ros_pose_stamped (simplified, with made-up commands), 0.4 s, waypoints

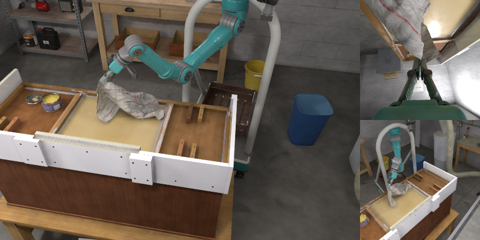R 996 -467 1202, 22 -63 -75, 97 22 10, 2. Camera 2028 219 2016, -72 -22 -66, -31 95 2
pose: {position: {x: 0.9959, y: -0.4667, z: 1.2020}, orientation: {x: 0.598, y: 0.718, z: -0.184, w: 0.305}}
gripper: {position: 0.0015}

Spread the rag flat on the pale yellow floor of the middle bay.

pose: {position: {x: 0.9795, y: -0.5307, z: 1.1583}, orientation: {x: 0.692, y: 0.653, z: -0.170, w: 0.255}}
gripper: {position: 0.0000}
